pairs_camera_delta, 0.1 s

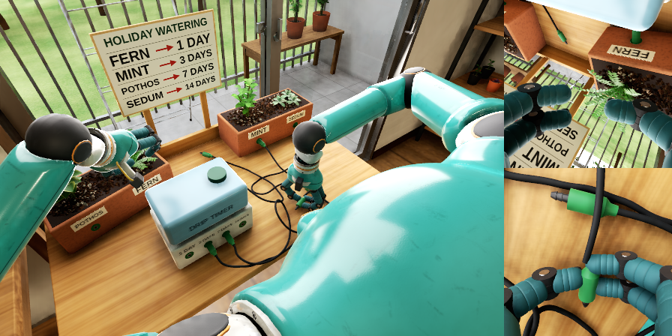R 138 96 771, 6 69 72, 86 33 -39, 3, tips 0 -11 128, 12 6 129, -12 12 131. L -241 -25 599, 4 4 100, -76 64 1, 26, tips 0 22 130, 12 -21 130, -12 -21 130. Base. Camera 616, -2 -72 -70

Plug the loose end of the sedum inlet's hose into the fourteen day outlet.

R: position x=-4 y=-28 z=-19 rotation rx=-1.9 ry=+5.1 rz=+4.9 grip=-3 thumb thumb_x=+0 thumb_y=+14 thumb_z=-10 index index_x=+0 index_y=-10 index_z=-6 middle middle_x=+0 middle_y=-14 middle_z=-8 | L: position x=+0 y=+0 z=+0 grip=+1 thumb thumb_x=+0 thumb_y=+0 thumb_z=+0 index index_x=+0 index_y=+0 index_z=+0 middle middle_x=+0 middle_y=+0 middle_z=+0 | base forward=+0 left=+0 turn_left=+0.0
